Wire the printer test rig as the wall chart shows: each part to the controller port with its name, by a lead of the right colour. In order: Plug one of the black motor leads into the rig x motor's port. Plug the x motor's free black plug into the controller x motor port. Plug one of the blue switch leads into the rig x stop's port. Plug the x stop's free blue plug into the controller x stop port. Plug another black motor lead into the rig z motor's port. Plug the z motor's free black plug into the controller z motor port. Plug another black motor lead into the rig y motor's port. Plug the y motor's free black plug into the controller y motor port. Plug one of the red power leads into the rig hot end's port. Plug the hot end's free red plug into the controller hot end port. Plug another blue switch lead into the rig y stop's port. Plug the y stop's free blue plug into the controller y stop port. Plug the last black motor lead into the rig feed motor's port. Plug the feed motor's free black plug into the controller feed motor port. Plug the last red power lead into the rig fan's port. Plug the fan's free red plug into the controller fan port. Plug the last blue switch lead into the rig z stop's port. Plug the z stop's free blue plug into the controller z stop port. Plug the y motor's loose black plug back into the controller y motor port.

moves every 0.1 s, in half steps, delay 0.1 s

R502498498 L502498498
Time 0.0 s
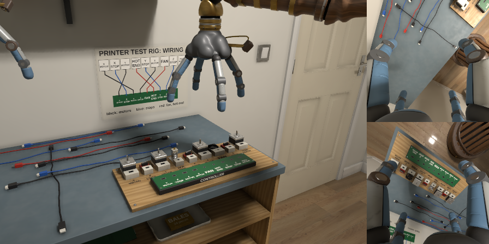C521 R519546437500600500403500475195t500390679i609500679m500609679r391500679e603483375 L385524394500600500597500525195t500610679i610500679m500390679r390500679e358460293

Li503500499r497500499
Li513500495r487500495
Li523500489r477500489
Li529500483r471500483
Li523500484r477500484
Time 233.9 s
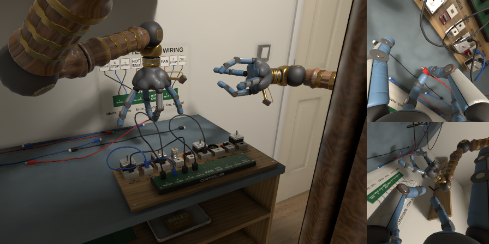C521 R538544484401500486500400500023t500479679i643500660m500522678r354500658e680535418 L476574470499600502551502414007t500513678i615500677m500487678r379500675e425518380

L528384493496508498500e493448540
R494500494 L526390502496508500500r503500501e497442546
R474504482 L520414502498506500500e493438540
R449510469 L512442500e487440528
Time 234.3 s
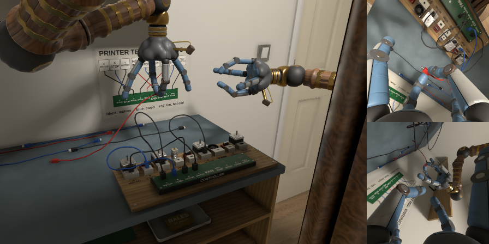C521 R537544484401500486500400500023t500479679i643500660m500522678r354500658e680535418 L482550469499600501546501411007t500513678i615500677m500487678r383500677e422507386

R423514459e468520517 L504470498e492462516
R403514454e458522525
R393508464e445522539
R394502476e441518547
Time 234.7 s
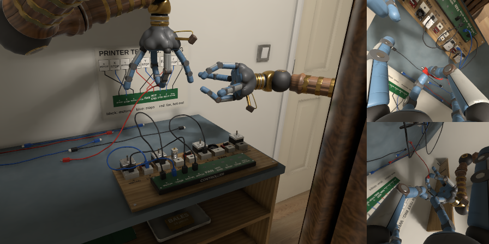C521 R519547475401500486500400500023t500479679i643500660m500522678r354500658e673539421 L483545469499600500545500411007t500513678i615500677m500487678r384500677e420499389

R412500482i504500496e447512543
R428498487e453508537
R428498489e451506537
R426498487e447506539
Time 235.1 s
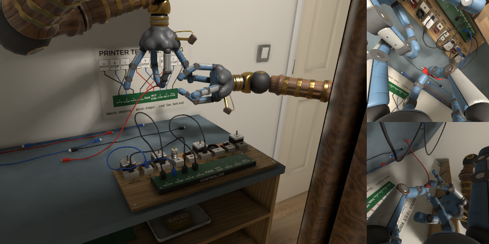C521 R500547472401500486500400500023t500479679i643500660m500522678r354500658e662542430 L483545469500600500545500411007t500513678i615500677m500487678r384500677e420499390

R440498489e457506529
R462498493e470504519
R482496496e482500512
R494498498e490500506
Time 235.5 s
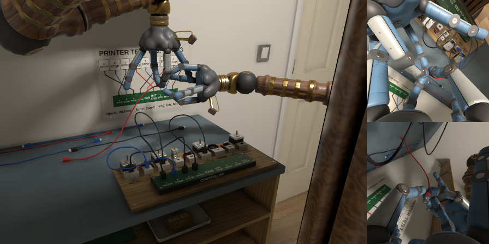C521 R488547470401500486500400500023t500479679i643500660m500522678r354500658e653543436 L483545469500600500545500411007t500513678i615500677m500487678r384500677e420499389

R498498498e494502504
Re494502504
hold
hold
Rt500503500i503500498m500498500
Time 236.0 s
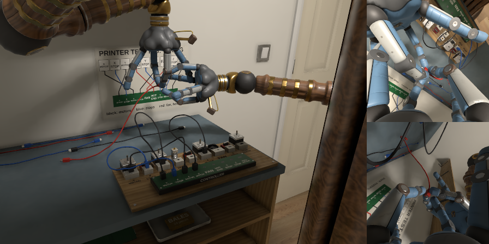C521 R487547471401500486500400500023t500479679i643500660m500522678r354500658e652543437 L483545469500600500545500411007t500513678i615500677m500487678r384500677e420499389

Rt500505500m500496500
hold
Rt500505500m500496500
Rt500505500m500495500
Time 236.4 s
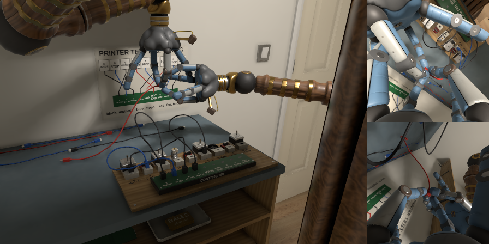C521 R488547471401500486500400500016t500483679i645500658m500519679r354500658e652543437 L483545469500600500545500411007t500513678i615500677m500487678r384500677e420499389

Rt500505500
Rt500499500m500495500
Rm500497500
Rt500511494i497500503m500486492r503500502
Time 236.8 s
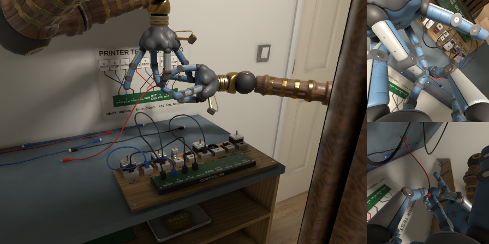C521 R488547471401500486500400500010t500485679i646500658m500515679r354500658e652543437 L483545469500600500545500411007t500513678i615500677m500487678r384500677e420499389

Rt500522488i492500506m500475483r506500505
Rt500527483m500468475r508500506
Ri492500506r508500506
Ri492500506m499467475r508500506
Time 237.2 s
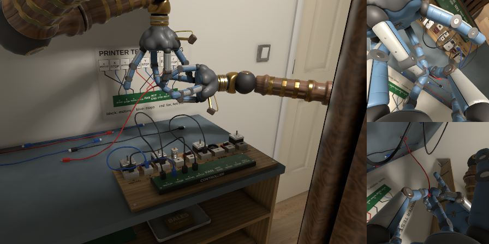C521 R487547471401500486500400500005t500488678i638500663m501513678r361500663e652543437 L483545469500600500545500411007t500513678i615500677m500487678r384500677e420499389

Ri492500505r508500505
Ri492500505r508500505
Ri492500505r508500505 L500500496500500498500t500494496m500509495r501500500
Ri492500505r508500505 L498500496506500488500t500498499m500503499r501500500e484502478
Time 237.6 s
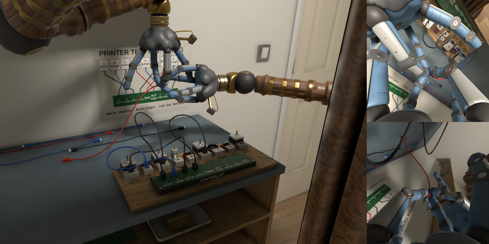C521 R487547471401500486500400500005t500488678i629500669m500513678r371500670e652543437 L483545469500600500545500411007t500513678i615500677m500487678r384500677e420499389

Ri492500504r508500505 L494500494512500474500t500501500m500499500r499500500
Ri491500504r509500504 L490502492521500456500t500501500r499500500e472564407
Ri493500504r507500504 L488506490529500441500t500502500m500498500e484600378
R498498496 L486506490533500435500t500503500m500498500e506620366
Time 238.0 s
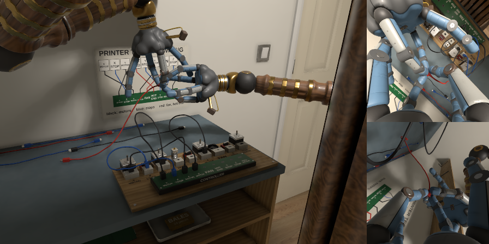C521 R488547471401500486500400500005t500488678i618500675m500513678r382500676e652543437 L483545469530594515545499411011t500515678i615500677m501485678r384500677e415511370

L488506492533500435500t500503500m500497500e532624375
L492508494533500437500m500498499e556620391
L492510496533500437500i509500496m500498500r492500496e576612409
L494512496531500437500t500501500i519500490r483500490e589602428
